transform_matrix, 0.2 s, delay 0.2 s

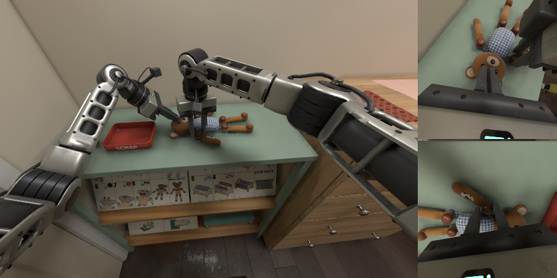R 533 -3 39, 0 0 -100, -24 97 0, 30. L 586 77 57, 19 -64 -74, -96 -28 -1, 5. Base. Camera 121 -7 372, 73 -6 -68, -8 -100 0
right matrix: -0.970 -0.244 0.001 0.533 -0.244 0.970 0.001 -0.003 -0.001 0.001 -1.000 0.039; gripper: 0.030
left matrix: 0.200 -0.960 0.194 0.586 -0.715 -0.278 -0.641 0.077 0.670 -0.010 -0.742 0.057; gripper: 0.005
base: 0.000 0.000 0.000

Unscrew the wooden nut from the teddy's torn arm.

right matrix: -0.795 0.607 0.003 0.534 0.607 0.795 -0.002 -0.002 -0.004 0.000 -1.000 0.037
left matrix: 0.208 -0.960 0.186 0.586 -0.725 -0.279 -0.629 0.077 0.656 -0.003 -0.755 0.045; gripper: 0.008
